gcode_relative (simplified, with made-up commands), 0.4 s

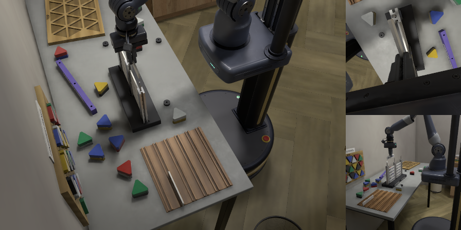R 491 73 296, -1 1 -100, 100 -1 -1, 4. Base. Camera 676 913 1167, -21 -53 -82, -93 38 -1

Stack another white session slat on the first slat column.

G91 G1 X0.4 Y-7.3 Z-45.1 A-0.2 B-0.4 C0.0 S0.0
